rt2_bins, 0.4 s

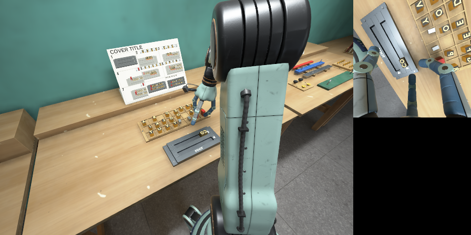R 259 -317 120, 5 18 -98, 19 -97 -17, 72, tips 0 -82 147, 22 12 147, -22 13 146. Base. Camera 28 146 577, 45 -57 -69, -78 -62 0

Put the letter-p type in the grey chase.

0 176 89 123 127 138 216 126 128 128 128 128 128 128 128 128 128 128 128 128
